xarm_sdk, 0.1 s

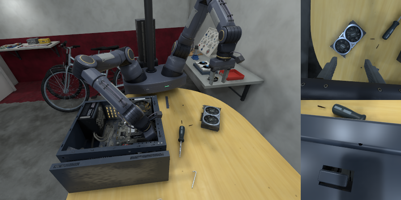R 527 -115 48, -9 47 -88, 99 8 -6, 0. L 444 239 270, 0 0 -100, -1 -100 0, 62. Base. Camera 1000 -241 633, -80 17 -58, 24 97 -5
right.set_servo_cartesian([527.2, -114.8, 47.7, -176.4, -28.5, 93.1])
right.set_gripper_position(0)
left.set_servo_cartesian([443.9, 238.9, 270.1, 179.8, 0.3, -0.5])
left.set_gripper_position(481)
base.move(0.0, 0.0, 0.0)

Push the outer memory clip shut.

right.set_servo_cartesian([523.0, -116.2, 47.9, -176.4, -28.5, 93.1])
right.set_gripper_position(39)
left.set_servo_cartesian([443.9, 238.8, 270.0, 179.7, 0.2, -0.5])
base.move(0.0, 0.1, 0.0)
